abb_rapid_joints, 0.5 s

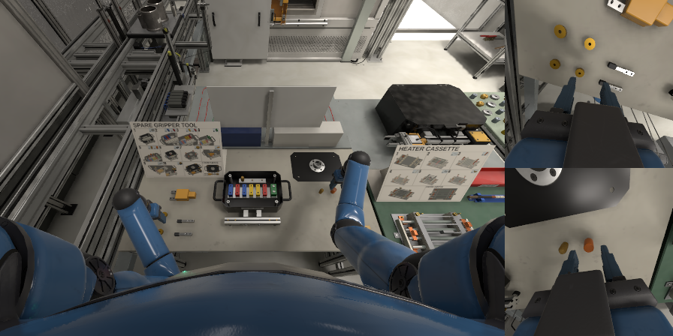R joints 24 20 70 0 -90 -24, 514 -411 72, 0 0 -100, 0 -100 0, 44. L joints 35 -6 110 0 -104 -25, 337 399 112, 0 0 -100, 17 -98 0, 48. Torso joints 845. Base. Head 0 58. Camera 99 0 906, 53 0 -85, 0 -100 0
T_ROB_R: MoveAbsJ [24.3,20.0,70.2,0.0,-90.3,-24.3], vmax, fine, tool0;
T_ROB_R: g_MoveTo 44.4;
T_ROB_L: MoveAbsJ [35.4,-6.1,110.1,-0.2,-104.0,-25.4], vmax, fine, tool0;
T_ROB_L: g_MoveTo 48.0;
Set_torso [845.0];
Set_base [0.0,0.0,0.0];
Set_head [-0.1,58.0];

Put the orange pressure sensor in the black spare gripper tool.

T_ROB_R: MoveAbsJ [24.2,21.3,60.7,0.0,-81.9,-24.2], vmax, fine, tool0;
Set_base [0.0,0.1,0.0];
Set_head [0.0,58.1];
